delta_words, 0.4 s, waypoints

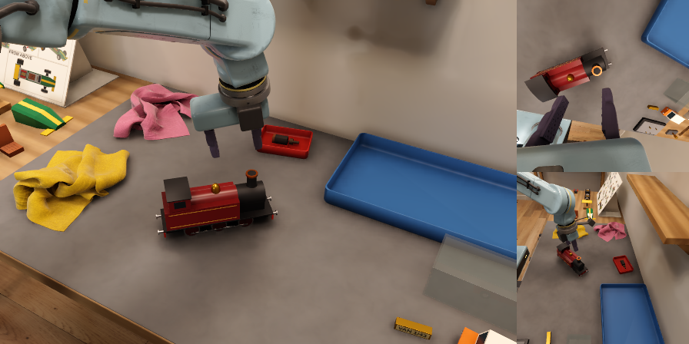R 0 388 571, 13 98 16, 98 -16 15, 53. Base. Camera 563, 1 62 79, 100 -2 0

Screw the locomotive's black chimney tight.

R left 13 up 30 near 17 tipaway 7 ccw 12 tipright 11 open 5 B500500500
